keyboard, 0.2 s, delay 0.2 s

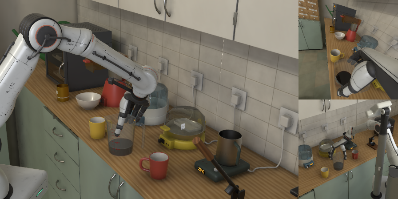R -95 672 1473, -33 94 3, 7 0 100, 111, tips 21 0 178, 30 132 178, 6 132 178, -18 127 173, -39 129 154. Camera 797, 1 36 93, 100 -3 0

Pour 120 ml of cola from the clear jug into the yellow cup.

> z4 thumb 1 -2 1 index 0 3 0 middle 0 3 0 ring 0 2 0 little 0 1 -1
